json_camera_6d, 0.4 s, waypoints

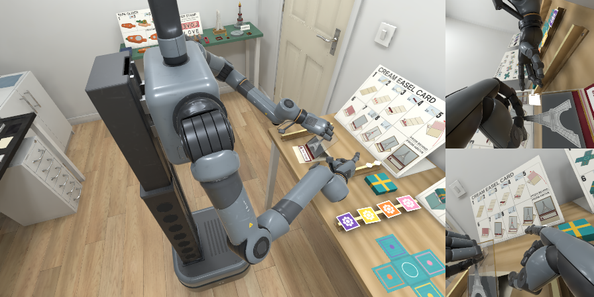R 456 43 905, -5 -32 95, 99 -12 1, 55, tips 19 29 123, 32 134 105, 6 66 125, -17 99 121. L 447 -49 955, 74 37 56, -48 -30 83, 0, tips 17 -37 107, 24 -51 109, 6 -44 69, -13 -41 61. Base. Camera 778, -8 -69 -72
{"right": {"position": [0.456, 0.043, 0.905], "rotation": [-0.115, -0.940, -0.321, 0.992, -0.125, 0.009], "gripper": 0.055, "thumb": [0.019, 0.029, 0.123], "index": [0.032, 0.134, 0.105], "middle": [0.006, 0.066, 0.125], "ring": [-0.017, 0.099, 0.121]}, "left": {"position": [0.447, -0.049, 0.955], "rotation": [-0.474, 0.879, 0.044, -0.476, -0.299, 0.827], "gripper": 0.000, "thumb": [0.017, -0.037, 0.107], "index": [0.024, -0.051, 0.109], "middle": [0.006, -0.044, 0.069], "ring": [-0.013, -0.041, 0.061]}, "base": [0.000, 0.000, 0.000]}

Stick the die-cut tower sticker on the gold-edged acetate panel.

{"right": {"position": [0.448, 0.030, 0.910], "rotation": [-0.110, -0.929, -0.354, 0.992, -0.079, -0.100], "gripper": 0.055, "thumb": [0.019, 0.028, 0.123], "index": [0.032, 0.134, 0.105], "middle": [0.006, 0.066, 0.125], "ring": [-0.017, 0.099, 0.121]}, "left": {"position": [0.448, -0.049, 0.957], "rotation": [-0.474, 0.879, 0.045, -0.476, -0.299, 0.827], "gripper": 0.000, "thumb": [0.018, -0.039, 0.106], "index": [0.024, -0.049, 0.107], "middle": [0.006, -0.044, 0.070], "ring": [-0.013, -0.041, 0.062]}, "base": [0.000, 0.000, 0.000]}
